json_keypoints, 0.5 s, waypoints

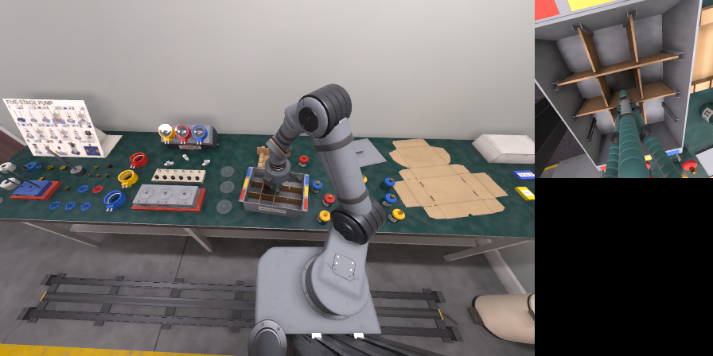R 449 128 43, 0 0 -100, 94 35 0, 8. Base. Head 0 54. Camera 13 169 765, 58 0 -81, 0 -100 0
{"arm": {"points": [448.9, 128.8, 163.0, 435.9, 123.4, 43.0, 461.9, 133.1, 42.9]}, "base": [0.0, 0.0, 0.000], "head": [0.000, 0.950]}

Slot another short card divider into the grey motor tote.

{"arm": {"points": [448.9, 128.9, 162.9, 430.1, 121.3, 43.0, 467.6, 135.3, 42.9]}, "head": [-0.002, 0.950]}
